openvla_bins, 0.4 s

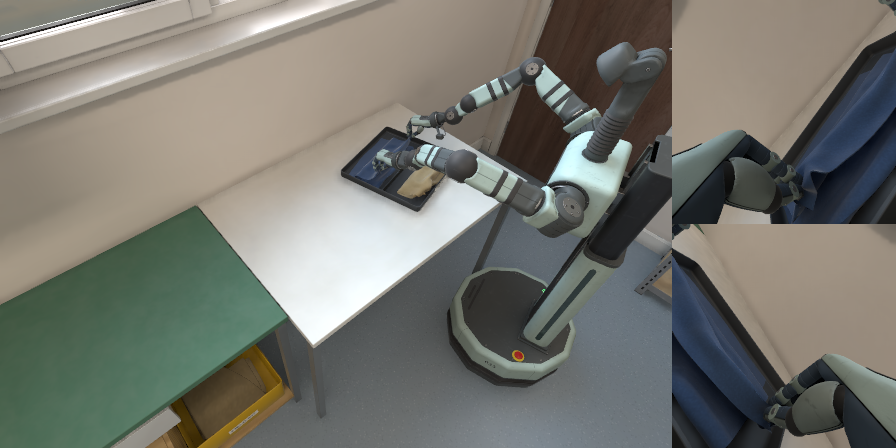R 304 -368 1675, -32 50 80, -85 -53 -1, 0, tips 12 32 105, 14 42 105, 2 39 105, -10 38 103. L 170 -220 1549, -24 42 88, 67 73 -16, 0, tips 11 -31 105, 18 -38 104, 5 -42 107, -11 -38 102. Base. Camera 1875, -1 -65 -76

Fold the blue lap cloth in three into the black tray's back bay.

134 147 144 120 140 118 0 128 128 128 128 128 128 128 128 128 128 128 128 133 147 144 114 137 120 0 128 128 128 128 128 128 128 128 128 128 128 128 128 128 128
